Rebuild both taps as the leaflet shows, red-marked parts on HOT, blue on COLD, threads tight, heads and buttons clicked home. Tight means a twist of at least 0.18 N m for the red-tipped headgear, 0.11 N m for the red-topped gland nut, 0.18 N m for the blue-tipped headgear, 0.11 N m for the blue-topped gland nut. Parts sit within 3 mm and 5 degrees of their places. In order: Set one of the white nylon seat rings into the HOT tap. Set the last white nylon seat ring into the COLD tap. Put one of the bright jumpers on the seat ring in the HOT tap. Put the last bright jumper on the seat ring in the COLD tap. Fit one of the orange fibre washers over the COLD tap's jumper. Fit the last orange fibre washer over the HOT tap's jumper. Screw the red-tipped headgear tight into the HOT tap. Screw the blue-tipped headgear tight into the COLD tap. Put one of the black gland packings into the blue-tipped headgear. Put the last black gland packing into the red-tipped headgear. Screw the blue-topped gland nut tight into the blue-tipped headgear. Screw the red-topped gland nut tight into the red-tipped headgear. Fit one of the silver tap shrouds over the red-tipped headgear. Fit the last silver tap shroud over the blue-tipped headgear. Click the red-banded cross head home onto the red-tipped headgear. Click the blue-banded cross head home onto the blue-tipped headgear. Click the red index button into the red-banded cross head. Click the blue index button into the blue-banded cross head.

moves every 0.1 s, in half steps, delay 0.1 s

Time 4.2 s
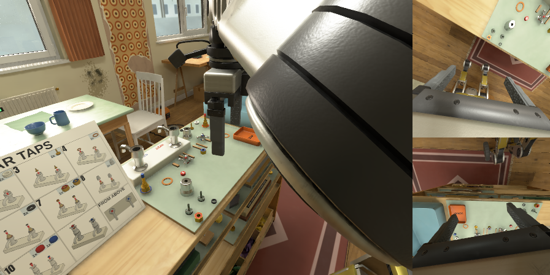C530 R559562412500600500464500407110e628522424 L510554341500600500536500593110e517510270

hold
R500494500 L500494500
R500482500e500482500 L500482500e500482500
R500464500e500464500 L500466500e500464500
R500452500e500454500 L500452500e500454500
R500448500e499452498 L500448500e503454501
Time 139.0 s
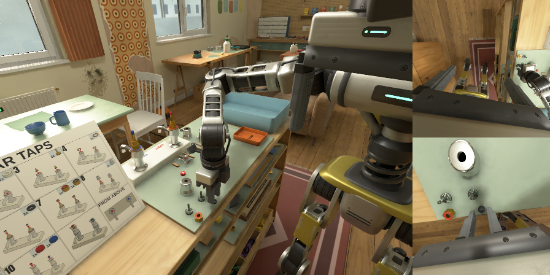C530 R503625370500600500551500586026e511555440 L539536303500600500438500578110e604492273

R500520500
R500512500
hold
hold
R500500500500500500486
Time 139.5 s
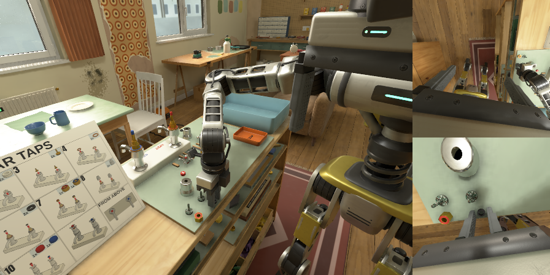C530 R503628370500600500551500586026e512556439 L539536303500600500438500578110e604492273

hold
hold
hold
R500500500500500500493
hold
R500500500500500500504
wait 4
R500478500
R496454501
R480432510
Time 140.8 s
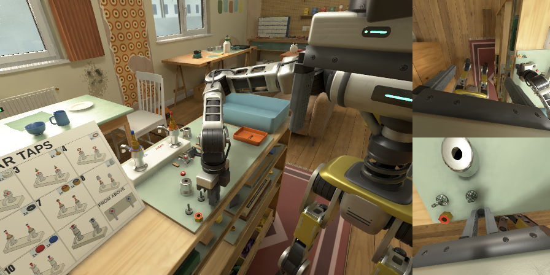C530 R503625370500600500551500586017e512555440 L539536303500600500438500578110e604492273

R463422521
R444424532
R430436540
R422444543
R419450546
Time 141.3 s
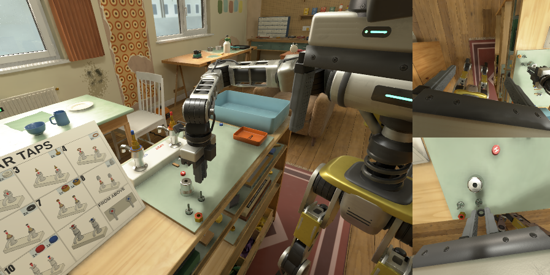C530 R490606377500600500551500586017e514548445 L539536303500600500438500578110e604492273

R417452547
R417452547
R417450545
R417450545
R417452547
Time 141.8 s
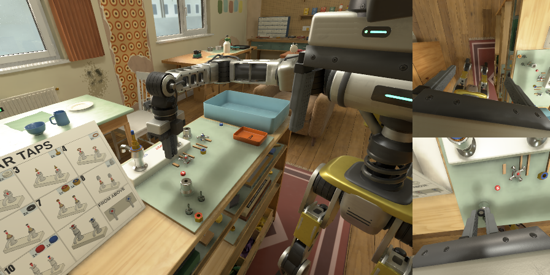C530 R467593389500600500551500586017e513546444 L539536303500600500438500578110e604492273

R417452547
R417452547
R418454544
R427464539
R439478532
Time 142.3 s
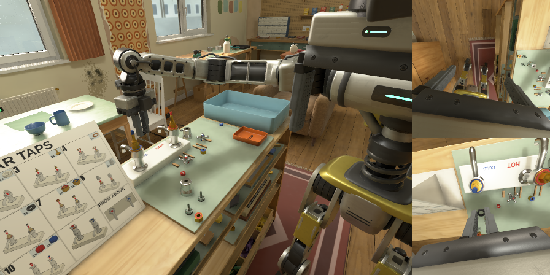C530 R447581400501600500551500586017e507544435 L539536303500600500438500578110e604492273

R463496521
R484508508
R494508502
R498504501
hold
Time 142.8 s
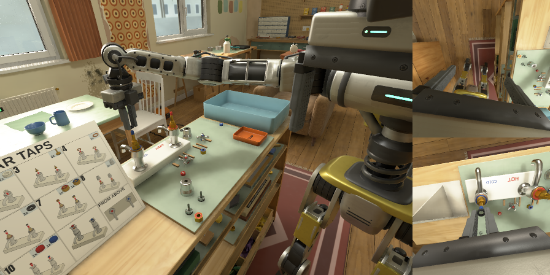C530 R439579405500600500551500586017e504542429 L539536303500600500438500578110e604492273

R500502500
hold
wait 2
R500506500
R501514502
R500518500
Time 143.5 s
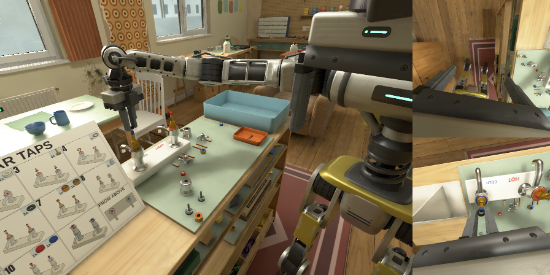C530 R439580405500600500551500586017e504543429 L539536303500600500438500578110e604492273

R500516500
R500510500
R500508500
hold
R500502500
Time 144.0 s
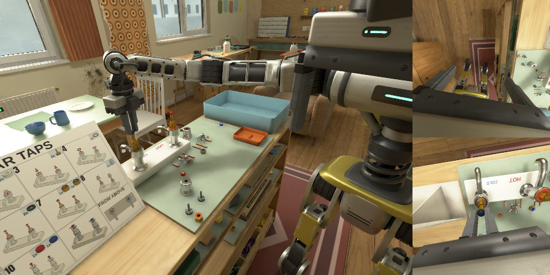C530 R439584405500600500551500586017e505544430 L539536303500600500438500578110e604492273

hold
hold
R500514500
R500528500
R500532500
R500528500
